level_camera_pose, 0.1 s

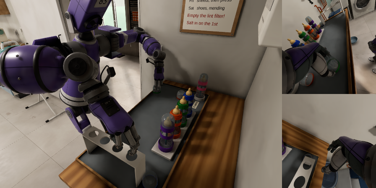R -60 333 287, 0 100 1, 74 0 -68, 64, tips 15 7 124, 24 86 125, 6 86 126, -10 40 66. L 98 517 909, 0 100 0, 4 0 100, 49, tips 15 -16 124, 25 -80 125, 6 -80 125, -10 -41 60. Base. Camera 1477, -1 53 85, 100 2 0
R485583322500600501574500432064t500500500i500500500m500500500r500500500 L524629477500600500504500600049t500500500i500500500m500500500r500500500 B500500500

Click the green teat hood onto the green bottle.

Rt500499500 L528620467500600500504500600034t502471493i498515498m500515496r500500499
